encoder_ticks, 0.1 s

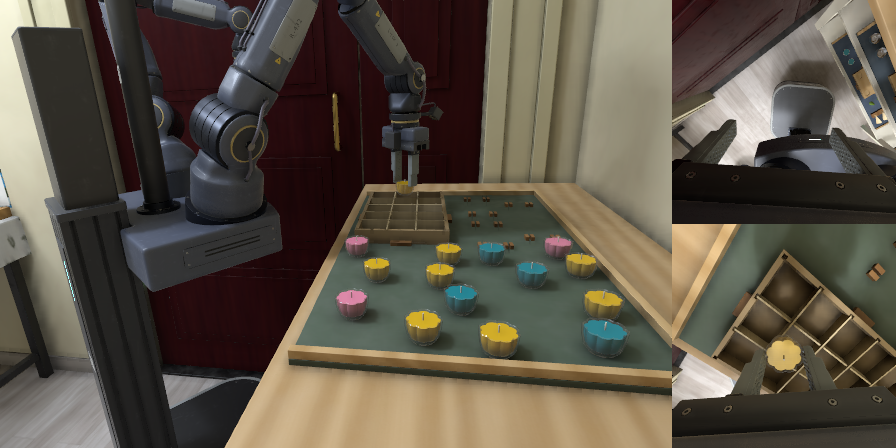R joints -5 29 -14 103 -18 48 13, 455 -267 935, 0 0 -100, -12 -99 0, 43. L joints -32 -2 -7 117 -19 75 32, 308 163 1097, 0 0 -100, 0 -100 0, 110. Torso joints 536. Base. Camera -286 -938 1166, 59 74 -32, 77 -63 -5
1991,2382,1894,3217,1841,2591,2191,43,1680,2028,1970,3378,1832,2898,2413,110,536,0,0,2048

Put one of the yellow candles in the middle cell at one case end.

1974,2429,1910,3155,1849,2617,2194,33,1680,2027,1970,3378,1832,2898,2413,110,536,0,0,2048
